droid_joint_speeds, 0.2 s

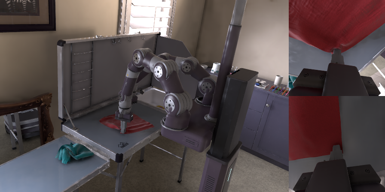R joints -6 59 21 58 -1 38 -73, 574 -137 804, 5 0 -100, 98 -18 5, 0. L joints -13 39 32 92 -1 20 -61, 418 107 807, -4 1 -100, -96 -27 4, 0. Torso joints 713. Base. Camera -389 1166 1580, 51 -78 -37, -81 -58 11

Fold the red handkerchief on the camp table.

[0.00, 0.03, 0.00, -0.02, 0.00, -0.01, 0.00, 1.00, 0.00, 0.02, 0.00, -0.01, 0.00, -0.01, 0.00, 1.00, 0.000, 0.000, 0.000, 0.00]
